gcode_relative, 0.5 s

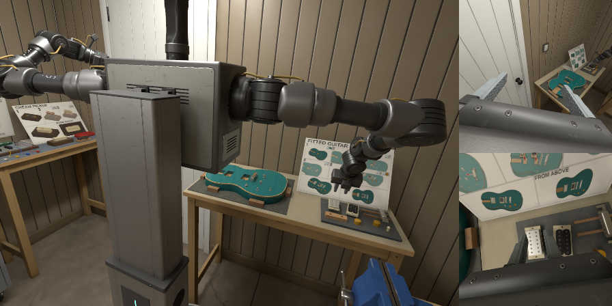R 517 -536 967, 53 2 -85, 4 -100 0, 32. L 345 529 1435, 75 -59 -29, -66 -71 -25, 110. Base. Camera -499 -392 1422, 88 35 -33, 39 -92 6

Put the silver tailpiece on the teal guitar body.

T1 G91 G1 X-10.7 Y-127.8 Z-0.6 A0.1 B0.1 C0.2 S32.0
